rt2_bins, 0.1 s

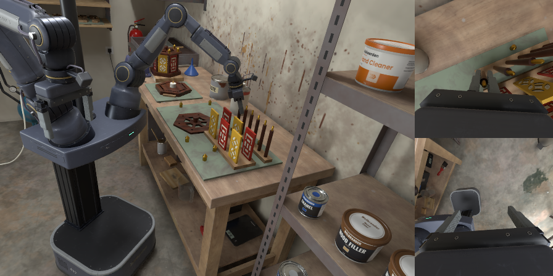R 330 -331 1187, 0 0 -100, 0 -100 0, 110. L 552 419 1014, 31 14 -94, 41 -91 0, 15. Base. Camera 897 -730 1546, -35 79 -51, 89 45 10

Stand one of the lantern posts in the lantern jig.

0 128 128 128 128 128 128 0 128 128 133 128 128 128 255 128 128 128
